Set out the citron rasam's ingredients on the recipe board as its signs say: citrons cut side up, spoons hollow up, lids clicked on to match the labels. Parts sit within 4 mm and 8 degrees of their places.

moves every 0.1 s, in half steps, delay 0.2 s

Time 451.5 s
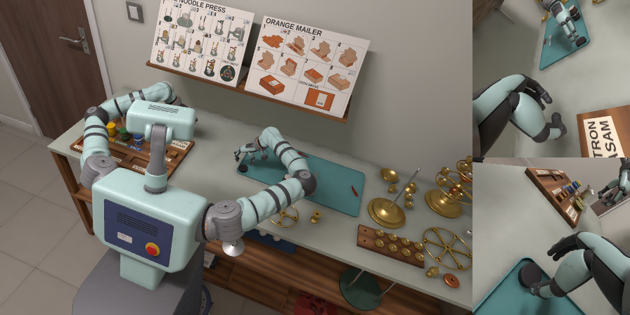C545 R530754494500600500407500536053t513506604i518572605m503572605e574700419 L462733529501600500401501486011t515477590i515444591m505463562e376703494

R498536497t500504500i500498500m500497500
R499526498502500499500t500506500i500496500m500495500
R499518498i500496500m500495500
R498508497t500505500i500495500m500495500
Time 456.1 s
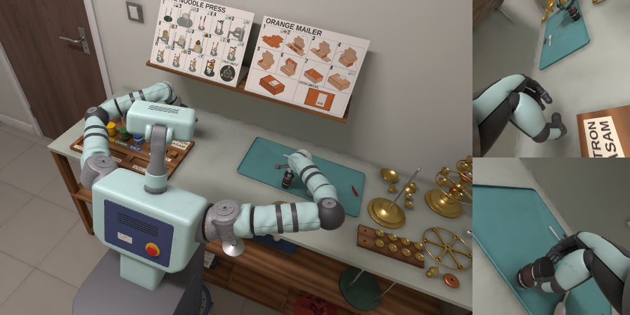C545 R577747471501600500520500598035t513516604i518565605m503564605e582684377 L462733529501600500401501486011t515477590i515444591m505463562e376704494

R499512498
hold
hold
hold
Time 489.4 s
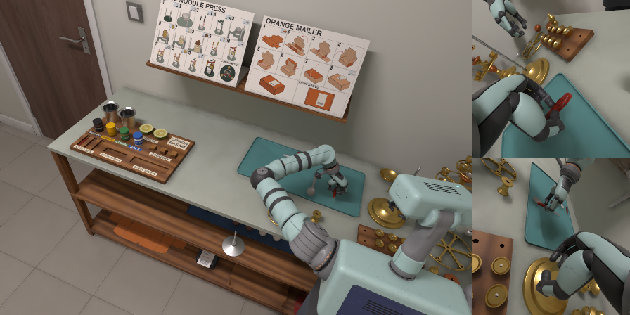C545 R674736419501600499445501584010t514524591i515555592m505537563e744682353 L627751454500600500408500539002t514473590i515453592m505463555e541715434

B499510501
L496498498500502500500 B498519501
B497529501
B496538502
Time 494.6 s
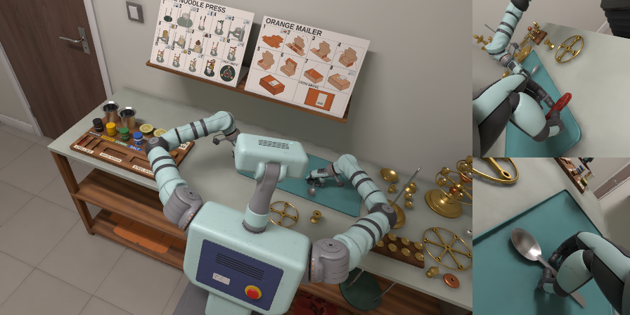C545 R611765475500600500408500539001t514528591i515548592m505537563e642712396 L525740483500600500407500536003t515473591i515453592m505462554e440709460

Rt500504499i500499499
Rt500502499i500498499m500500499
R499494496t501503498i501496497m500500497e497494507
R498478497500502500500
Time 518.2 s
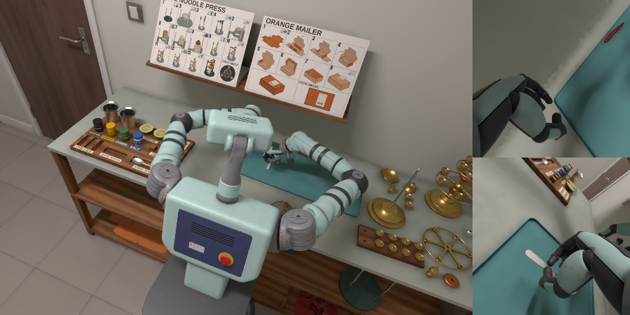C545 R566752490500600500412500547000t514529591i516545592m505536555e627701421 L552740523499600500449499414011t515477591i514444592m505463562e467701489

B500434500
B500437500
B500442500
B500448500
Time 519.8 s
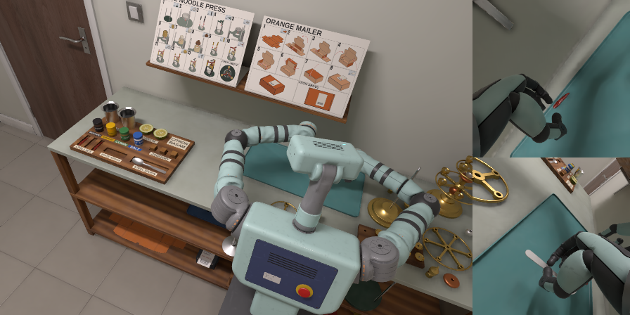C545 R615752471500600500412500547000t514529591i516545592m505536555e677701401 L601740504499600500450499414011t515477591i514444592m505463562e516701470

R496482493 L498508511
R496464486 L502520525
R495448482 L507530541
R492440481 L512536554501500497500
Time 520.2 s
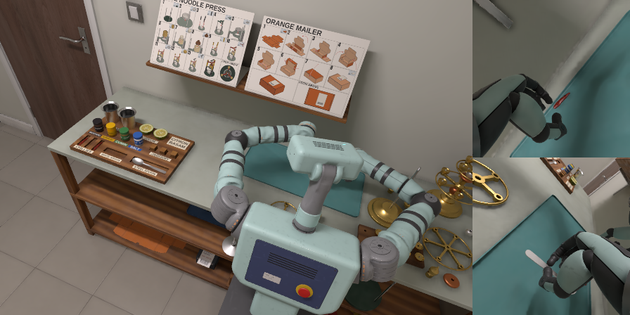C545 R614748470500600500412500547000t514529591i516545592m505536555e677699401 L601743507499600500450499414011t515477591i514444592m505463562e517702469

R492446481 L515538559
R495458484 L516536561
R496476491 L516528549
R498490497 L510518534
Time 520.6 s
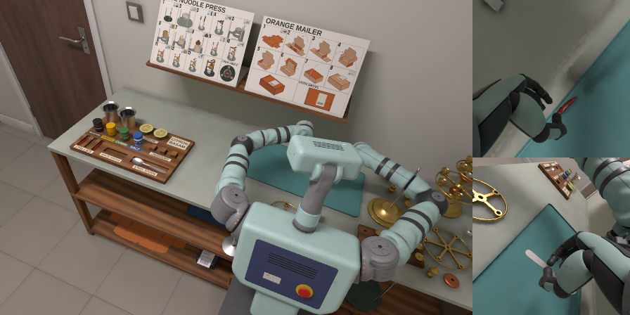C545 R613737466500600500412500547000t514529591i516545592m505536555e678693398 L605751520500600499449499414011t515477591i514444592m505463562e525708468

L504508517
hold
hold
hold
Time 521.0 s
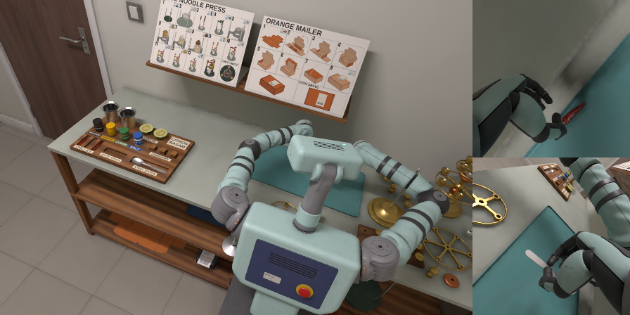C545 R613736466500600500412500547000t514529591i516545592m505536555e678692398 L606754525500600500449500414011t515477591i514444592m505463562e530710467

R499498498
hold
hold
R501498497
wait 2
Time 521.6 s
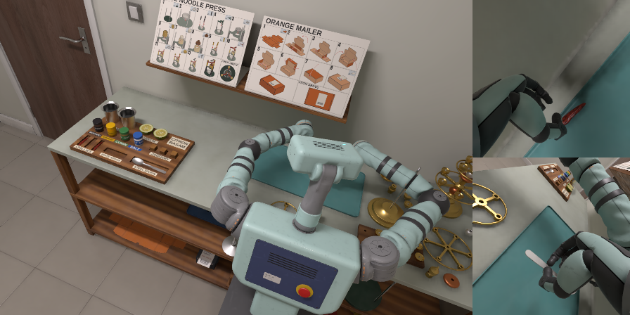C545 R613737466500600500412500547000t514529591i516545592m505536555e678692398 L606754525500600500449500414011t515477591i514444592m505463562e529710467

hold
L499516496
L500534493
L500540493
L498536494
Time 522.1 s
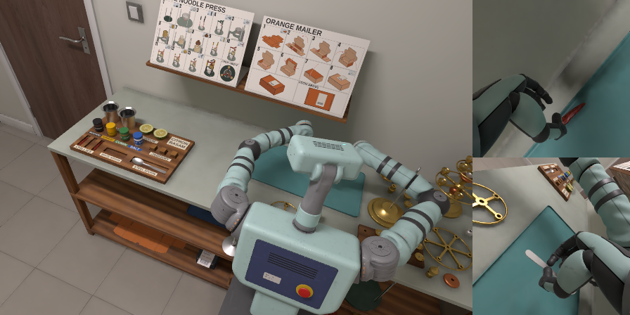C545 R613737466500600500412500547000t514529591i516545592m505536555e678692398 L607758524500600500450500414011t515477591i514444592m505463562e530712467

L496524498
L498514497
L495508492
L490504485
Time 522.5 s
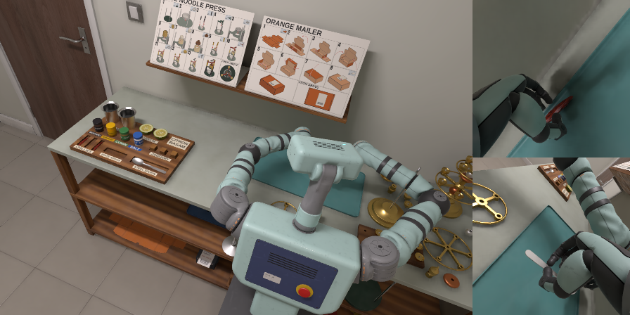C545 R613737466500600500412500547000t514529591i516545592m505536555e678692398 L607764524500600500449500414011t515477591i514444592m505463562e530715466

L489506483499500498500
L490504485i500499500
L490502485
Rt501505497m500501499 L488502486t500497500i500503500
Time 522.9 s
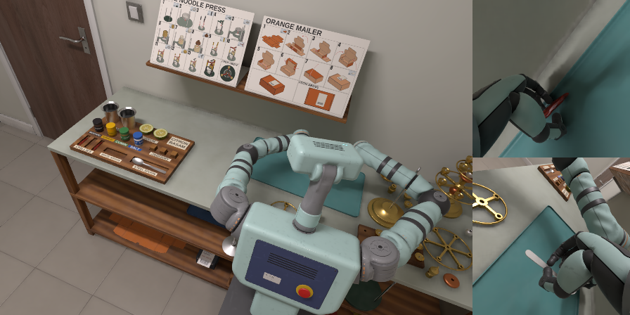C545 R613737466500600500412500547000t514529591i516545592m505536555e678692398 L605766521501600500449501414011t515478591i514444592m505463562e526716467

Lt500495500i500505500
L497496495i500505500
Li501505500
Li501505500
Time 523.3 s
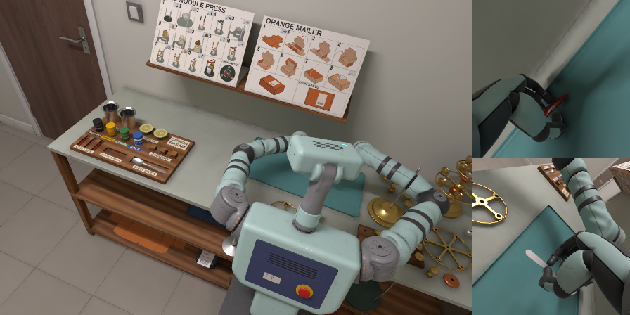C545 R613737466500600500412500547000t515529591i516545592m505537554e678692398 L604767520501600500449500414007t515475591i515446592m505463562e524717467

Lt500499500i501505500
Lt500498500i500505500
Lt500500499i500501500
Li500502498m500500499
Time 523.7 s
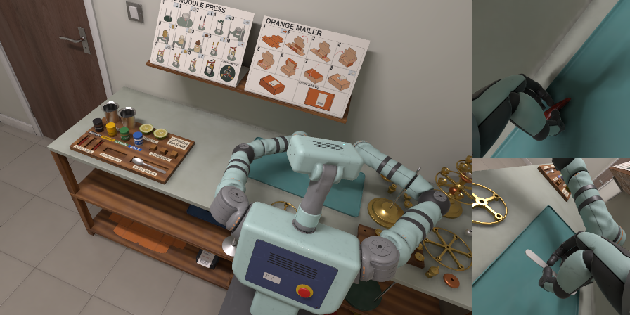C545 R613737466500600500412500547000t515529591i516545592m505537554e678692398 L604766520501600500449500414002t515473591i515452592m505463562e524717467

Lt501497497i501504497m500500497
hold
R510496493500502500500 L499488498i501504498m500500497
R532496486 L498470497t500496499m500500497e504482502
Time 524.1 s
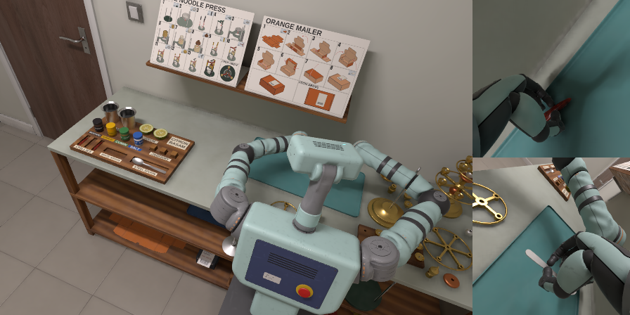C545 R613737466500600500412500547000t515529591i516545592m505537554e678692398 L604766520501600500449500414003t515473590i515452591m505463560e524717467

R546496479 L489452490501494502500
R551496476 L476442478501484502500m500500497
R540498481 L465440468500476500500
L459442467500470500500
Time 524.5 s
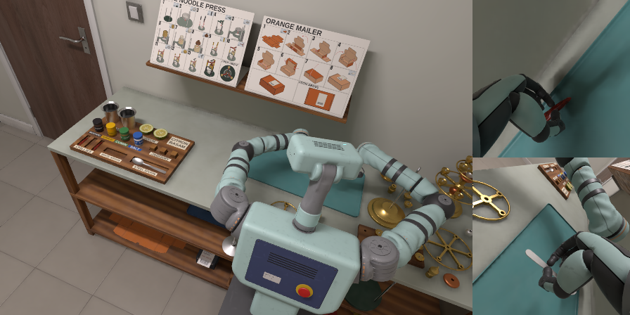C545 R623736463500600500412500548000t515529591i516545592m505537554e683693391 L602758518500600501454500411003t515473591i516452591m505463557e521711468

L458444468500470500500m500499498
L458446468498470501500
R499496498 L463448469498474501500
L471458474498480501500
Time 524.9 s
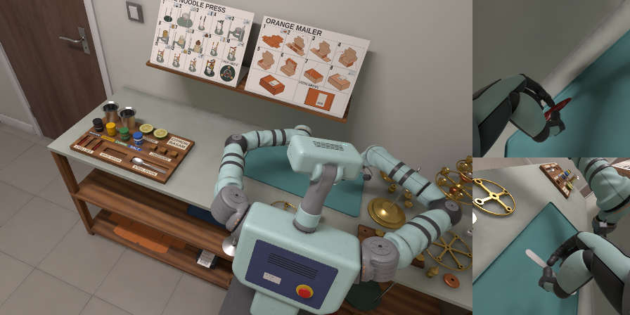C545 R625737462500600500412500548000t515529591i516545592m505537554e684693390 L594747512501600501472501404003t515473591i516452591m505463555e513704470

L481472482498488501500
L490486492
hold
hold
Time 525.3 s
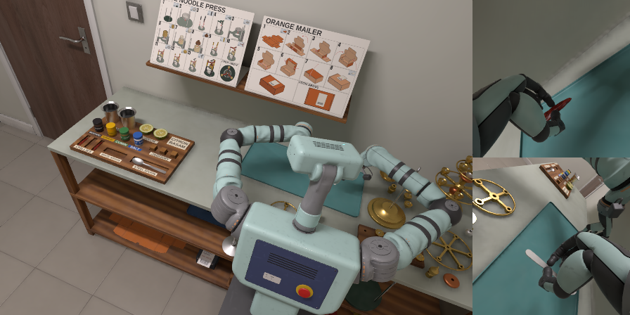C545 R625736462500600500412500548000t515529591i516545592m505537554e684693390 L589740507500600500485500401003t515473591i516452591m505462554e511699470

hold
B500503502
B500512510
B500525520
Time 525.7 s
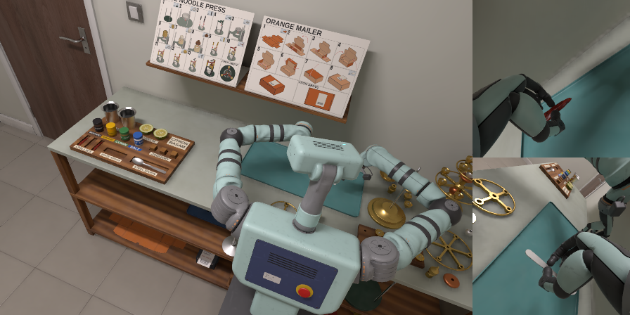C545 R625736462500600500412500548000t515529591i516545592m505537554e683693390 L588740507500600500485500401003t515473591i516452591m505462554e510699470

B499537530
B498547539
B498555546
B498560550
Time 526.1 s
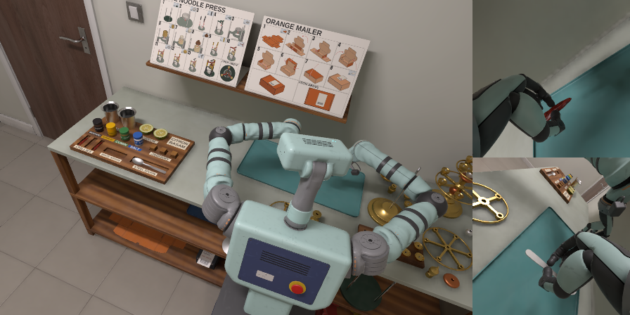C545 R600737473500600500408500540000t515529591i516545592m505537554e664693407 L560740515500600500494500400003t515473591i516452591m505462554e485699470

B498562551
B498561550
B498556547
B498549541
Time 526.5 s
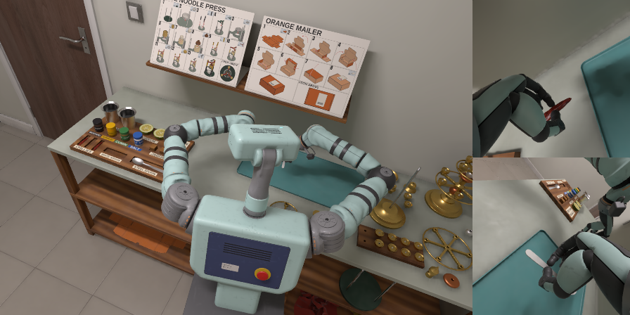C545 R559736485500600500404500527000t515529591i516545592m505537554e628693430 L514740521500600500507500400003t515473591i516452591m505462554e441699466

B498540534
B499529524
B500516514
B501507506
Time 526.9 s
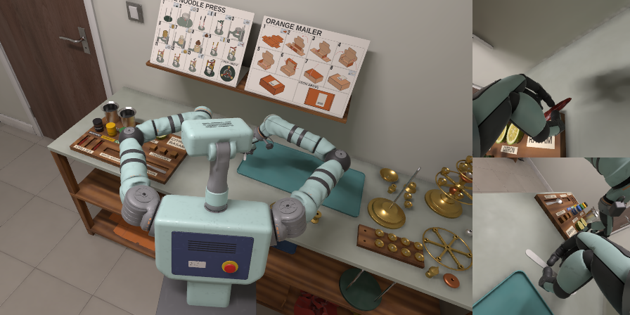C545 R523736490501600500401501516000t515529591i516545592m505537554e602693443 L473740521501600500519500402003t515473591i516452591m505462554e412699459

B505510509
B510521518
R487498502 B515532528
B519542537
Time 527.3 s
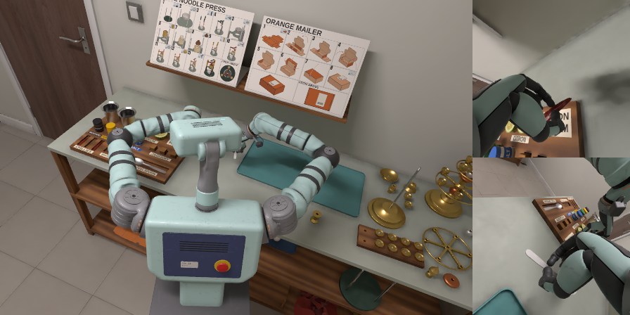C545 R516736492499600500401499512000t515529591i516545592m505537554e592693450 L465739521499600500522501402003t515473591i516452591m505462554e402699458

B522550544
B524555548
B525557550
B524555549
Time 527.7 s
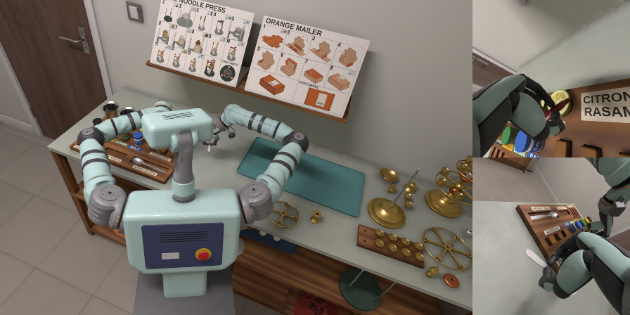C545 R477737503500600500400500500000t515529591i516545592m505537554e558693471 L424740526500600500534500406003t515473591i516452591m505462554e368699455

B522551546
B520545540
B517537533
B512527524
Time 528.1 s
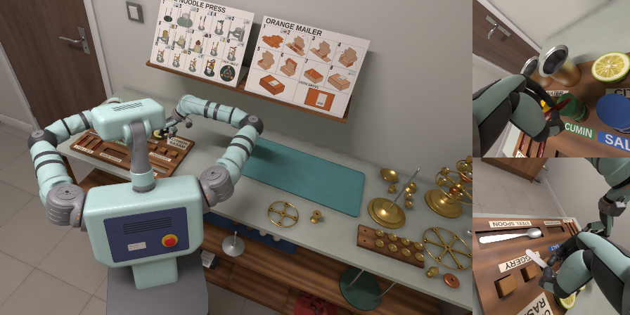C545 R432737509500600500401500486000t515529591i516545592m505537554e519693488 L376740524500600500547500412003t515473591i516452591m505462554e333699446

B506515513
hold
hold
hold
